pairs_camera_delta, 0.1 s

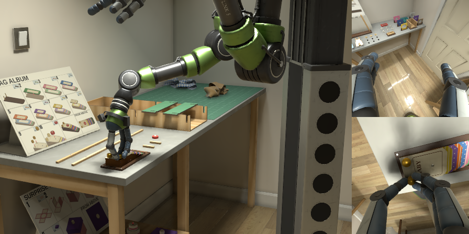R -186 122 1598, 2 97 25, 53 -22 82, 6, tips 0 -13 146, 12 11 146, -12 10 146. L -141 -215 984, -73 64 -23, -47 -22 85, 126, tips 0 75 145, 12 -74 147, -12 -74 147. Base. Camera 547, 0 -97 -24

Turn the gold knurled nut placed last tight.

R: position x=-1 y=+0 z=-1 rotation rx=-0.8 ry=+21.6 rz=+6.3 grip=-6 thumb thumb_x=+0 thumb_y=+6 thumb_z=-2 index index_x=+0 index_y=-2 index_z=-1 middle middle_x=+0 middle_y=-2 middle_z=-1 | L: position x=+0 y=+0 z=+0 rotation rx=-0.1 ry=+0.0 rz=+0.0 | base forward=+0 left=+0 turn_left=+0.0
